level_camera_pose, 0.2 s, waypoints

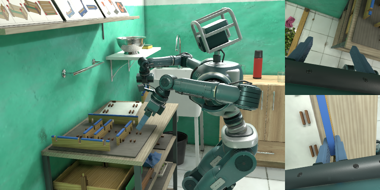R 9 522 2083, 6 94 34, 99 -1 -15, 12. L -18 453 1250, -54 83 12, 21 -1 98, 84. Base. Camera 681, -1 26 97, 100 3 0
R502630771506594534599499485012 L496613562446583512521499598084 B500500500

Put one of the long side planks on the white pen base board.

R493632778506594534599499485000
